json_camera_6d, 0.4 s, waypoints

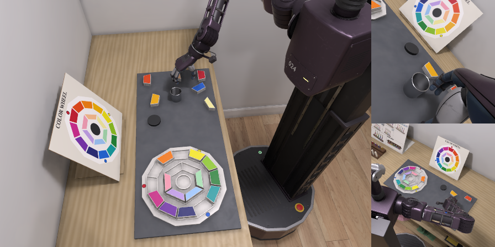R -5 -182 1137, 1 59 81, -95 26 -18, 56, tips 13 5 105, 20 74 106, 6 73 105, -8 33 53, -18 33 47. Base. Camera 893, -2 -59 -81
{"arm": {"position": [-0.005, -0.182, 1.137], "rotation": [0.315, 0.763, -0.565, -0.949, 0.260, -0.178], "gripper": 0.056, "thumb": [0.013, 0.005, 0.105], "index": [0.020, 0.074, 0.106], "middle": [0.006, 0.073, 0.105], "ring": [-0.008, 0.033, 0.053], "little": [-0.018, 0.033, 0.047]}, "base": [0.000, 0.000, 0.000]}

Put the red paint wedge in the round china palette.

{"arm": {"position": [0.064, -0.229, 1.201], "rotation": [0.097, 0.802, -0.589, -0.995, 0.087, -0.045], "gripper": 0.055, "thumb": [0.013, 0.005, 0.105], "index": [0.020, 0.073, 0.106], "middle": [0.005, 0.074, 0.105], "ring": [-0.008, 0.033, 0.055], "little": [-0.018, 0.033, 0.049]}, "base": [0.000, 0.000, 0.000]}
